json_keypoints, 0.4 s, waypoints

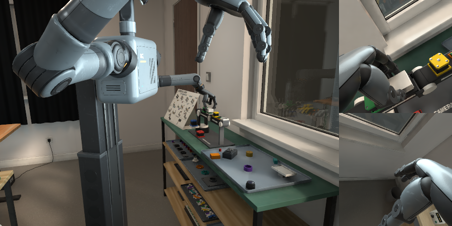R 456 -441 523, 0 0 -100, 98 -18 0, 96, tips 17 -13 122, 29 106 123, 6 107 125, -18 107 121. L 317 637 204, 3 -20 -98, -88 -47 7, 29, tips 17 -24 123, 26 -69 125, 6 -69 124, -13 -42 57. Base. Camera 465 -928 515, -25 94 -21, 97 26 -2
{"right": {"points": [455.5, -441.2, 643.5, 398.9, -430.5, 523.3, 513.1, -451.2, 523.7], "thumb": [16.9, -12.7, 121.9], "index": [29.1, 106.0, 123.5], "middle": [5.6, 107.0, 124.6], "ring": [-18.0, 106.8, 121.1]}, "left": {"points": [313.5, 661.1, 321.5, 296.1, 625.4, 205.7, 338.7, 648.4, 202.3], "thumb": [16.6, -24.2, 123.2], "index": [25.5, -69.2, 124.7], "middle": [5.6, -69.4, 124.3], "ring": [-13.5, -42.2, 56.7]}, "base": [0.0, 0.0, 0.000]}

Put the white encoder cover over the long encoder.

{"right": {"points": [455.4, -441.2, 643.2, 399.1, -431.0, 522.8, 513.4, -450.6, 523.5], "thumb": [16.8, -12.7, 121.9]}, "left": {"points": [313.1, 660.9, 304.8, 302.1, 628.5, 188.5, 332.5, 644.9, 186.2], "thumb": [21.9, -57.6, 110.2], "index": [23.6, -50.4, 118.8], "middle": [5.6, -51.6, 117.4], "ring": [-13.4, -42.2, 56.6]}, "base": [-0.1, 0.1, 0.000]}
